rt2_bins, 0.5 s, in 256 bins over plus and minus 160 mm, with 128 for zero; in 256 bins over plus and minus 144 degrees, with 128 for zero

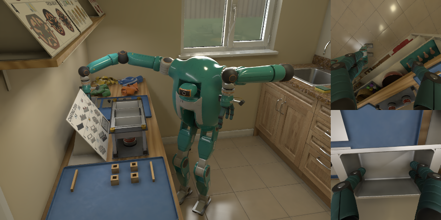R 459 -612 98, 1 0 -100, 71 70 1, 100, tips 0 -56 148, 12 61 146, -12 61 147. L 359 342 204, 1 1 -100, 100 1 1, 100, tips 0 59 145, 12 -58 147, -12 -58 147. Base. Camera 1388 708 775, -73 -52 -43, -58 82 -1

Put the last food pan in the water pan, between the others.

0 93 180 191 128 128 140 1 128 128 128 128 128 128 128 128 128 128 128 128 128 128 128 52 128 128 128 128 128 128 128 128 128 128 128 128
